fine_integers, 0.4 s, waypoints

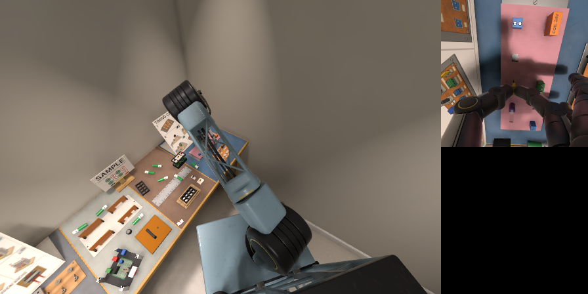R 832 108 47, -1 1 -100, -74 -67 0, 0, tips 0 -14 175, 30 101 174, 0 9 176, -30 98 175. Base. Camera 15 184 924, 62 -17 -77, -26 -97 0
83220,10773,4748,-28674,12779,253,0,0,-1413,17454,3034,10094,17366,0,895,17601,-3034,9790,17459,0,0,0

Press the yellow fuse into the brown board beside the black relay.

80939,7354,7871,-30277,8387,348,0,0,-343,16998,3034,9496,17599,0,-766,16808,-3034,9534,17594,-7,0,0
